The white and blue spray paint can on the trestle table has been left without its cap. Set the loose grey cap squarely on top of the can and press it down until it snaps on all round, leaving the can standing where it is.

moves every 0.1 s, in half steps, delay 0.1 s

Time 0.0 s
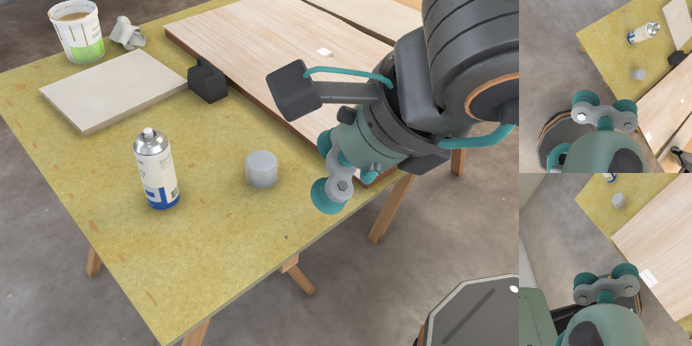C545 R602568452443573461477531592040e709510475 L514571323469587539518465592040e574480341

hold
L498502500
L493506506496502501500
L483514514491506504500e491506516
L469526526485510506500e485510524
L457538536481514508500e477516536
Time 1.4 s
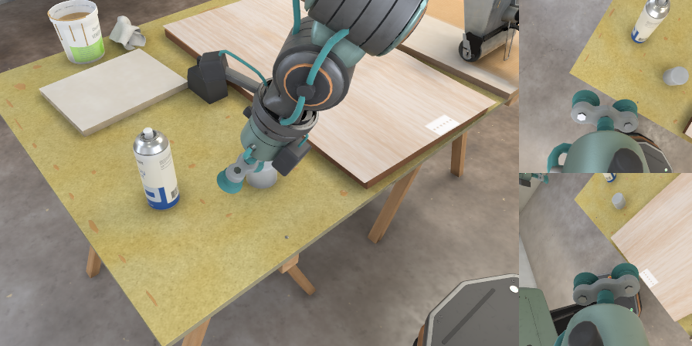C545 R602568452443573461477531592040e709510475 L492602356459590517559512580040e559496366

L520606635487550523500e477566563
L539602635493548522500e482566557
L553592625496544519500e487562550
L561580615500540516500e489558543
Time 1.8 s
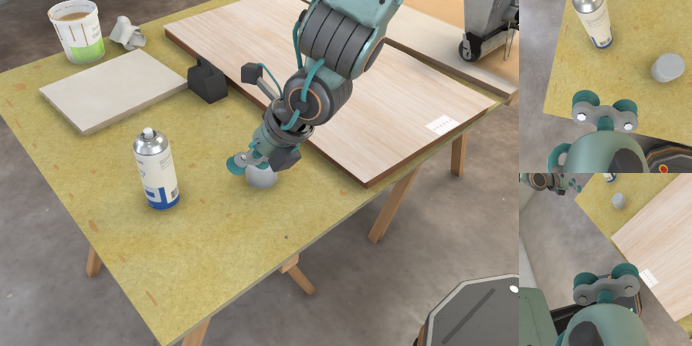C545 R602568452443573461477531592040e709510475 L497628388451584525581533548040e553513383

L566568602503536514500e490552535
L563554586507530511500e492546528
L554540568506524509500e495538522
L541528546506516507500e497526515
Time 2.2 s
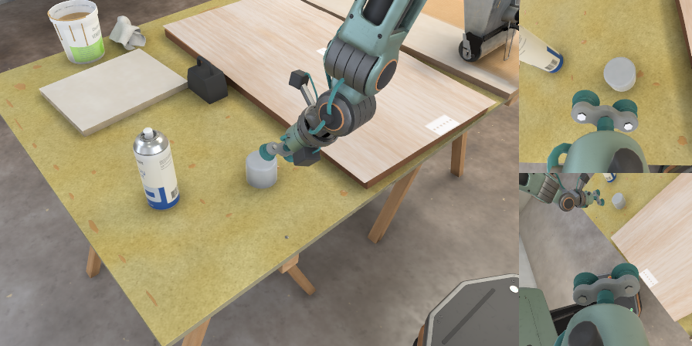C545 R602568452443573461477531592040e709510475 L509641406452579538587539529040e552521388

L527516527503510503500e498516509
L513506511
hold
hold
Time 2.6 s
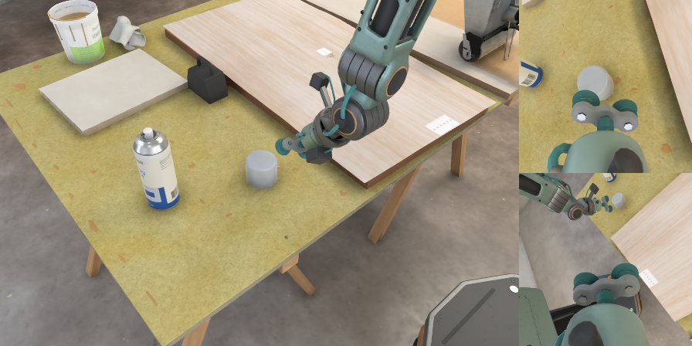C545 R602568452443573461477531592040e709510475 L515645413453577543588542523040e552525390

L491504506491500490460
L483508514481500478500
L479510515475500473500
L479512515473500471500
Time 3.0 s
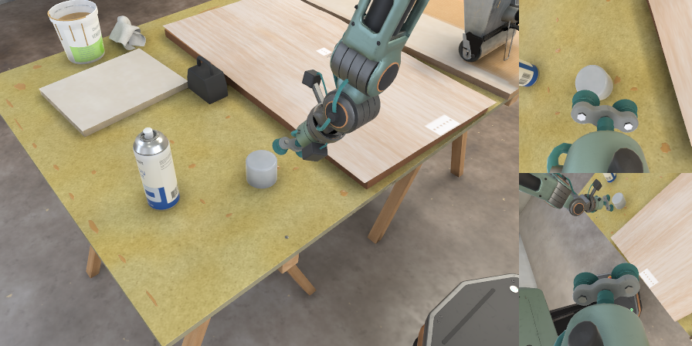C545 R603568452443573461477531592040e709510475 L514646415459583538591536520040e551524389

L481514515473500471500
L481514515475500473500
L483516514475500473500
L486520511475500473500
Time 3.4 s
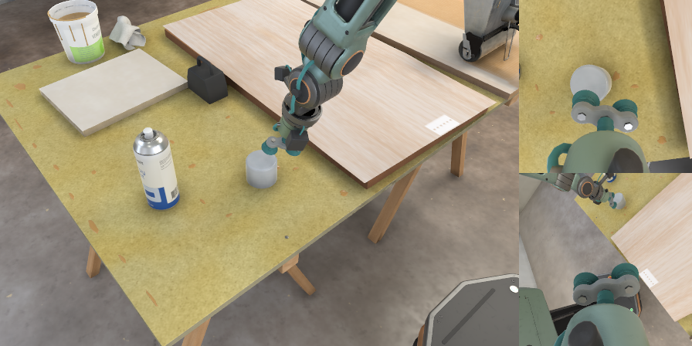C545 R603568452443573461477531592040e709510475 L509649418478595520597520515000e548527388

L489524507475500473500
L493526504476500475500
L496526501484500483500
L500522500
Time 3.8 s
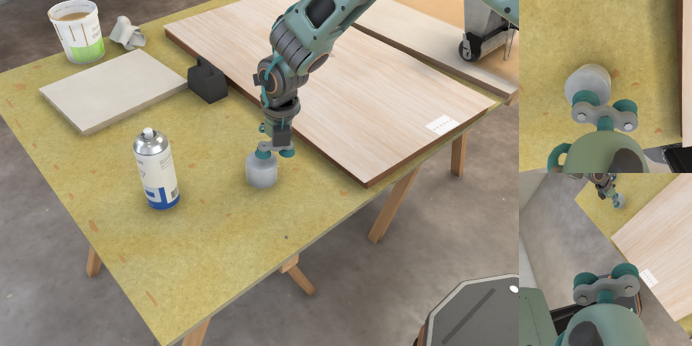C545 R602568452443573461477531592040e709510475 L507655420499600501599501513000e542538389

L502518500
L502512500
L500508500
L500506500
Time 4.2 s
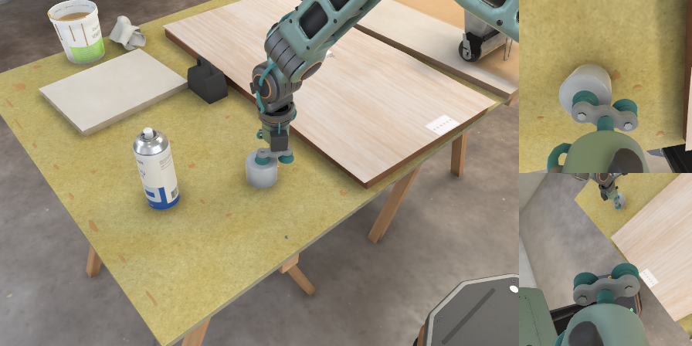C545 R603567452443573461477531592040e709510475 L507657420499600500599501513000e542540390

hold
hold
L500488500
L498464500e504472491
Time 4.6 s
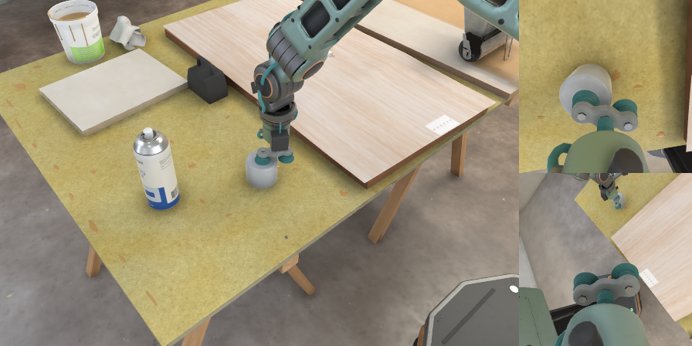C545 R603568452443573461477531592040e709510475 L507657420498600499599502513000e543539390

L493434497e507452484
L488414494e507440476
L482406492e504438470
L473406490e501444467
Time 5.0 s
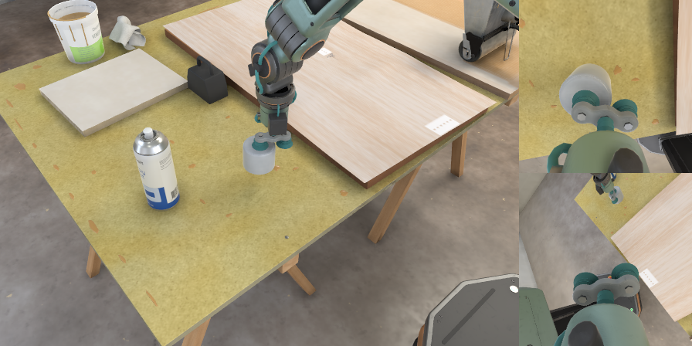C545 R603568452443573461477531592040e709510475 L505642420497600500599503513000e546527386

L467404491e500448463
L467404489e500454463
L458410487
L445420484
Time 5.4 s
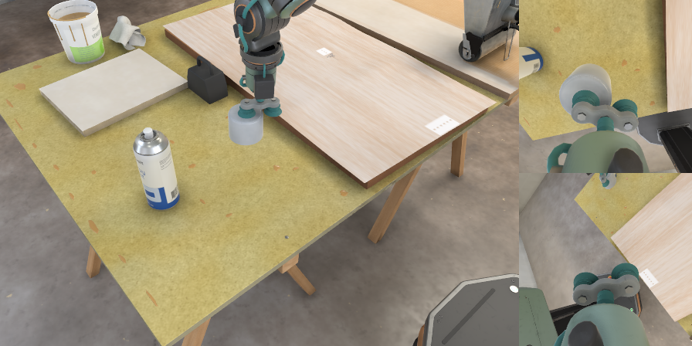C545 R602568452443573461477531592040e709510475 L498624418498600500599502513000e547518381

L430434479
L416450474
L408468474
L405482472
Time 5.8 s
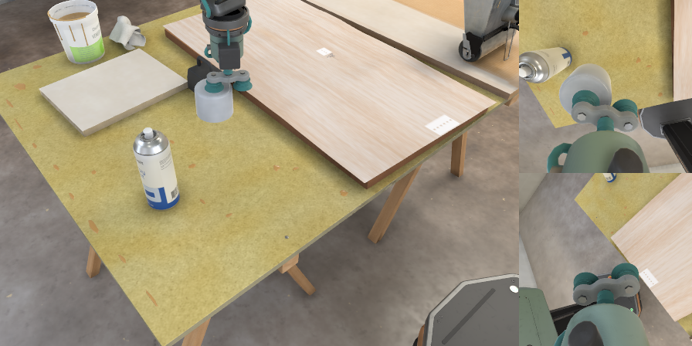C545 R603568452443573461477531592040e709510475 L481608413498600500599502513000e540518373

L409492471
L416500474
L432506481
L449506485
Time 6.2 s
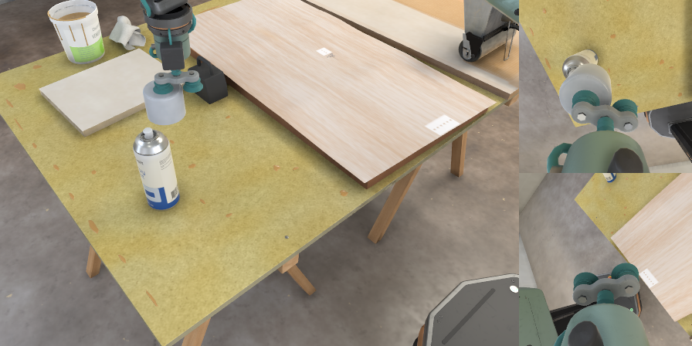C545 R602568452443573461477531592040e709510475 L464606408499600500599502513000e532527369

L473504490
hold
hold
hold
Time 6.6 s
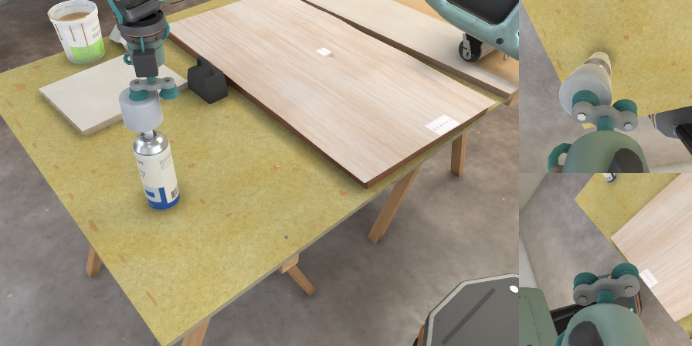C545 R602568452443573461477531592040e709510475 L457607406498600500599502513000e527534368

L502500500501500494500
L502500500500500492500
L502512500
L502530502
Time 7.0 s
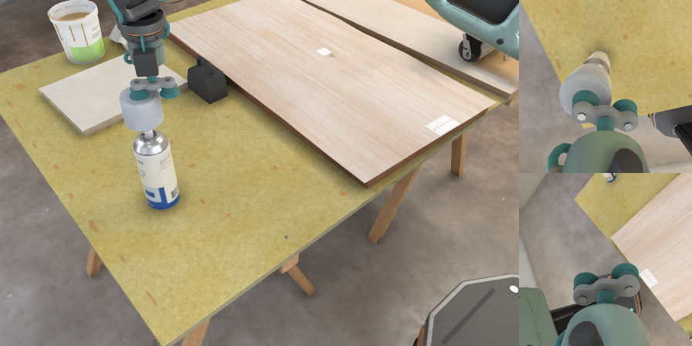C545 R602568452443573461477531592040e709510475 L457607406499600500599501513000e527535367

L502544502
L502550502
L502546500
L502534498
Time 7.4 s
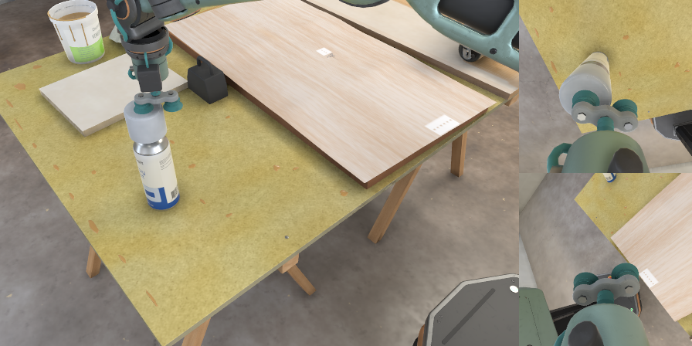C545 R602568452443573461477531592040e709510475 L457617407500600500599500513000e526541369

L502524498
L502522500
L502524500
L502532500
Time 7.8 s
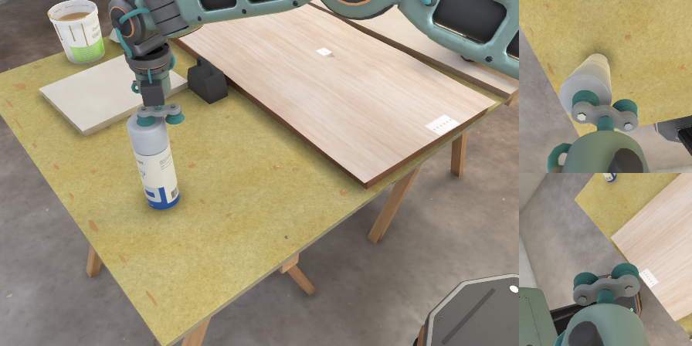C545 R603567452443573461477531592040e709510475 L457621407498600500599502513000e525543369

L502534500
hold
hold
hold
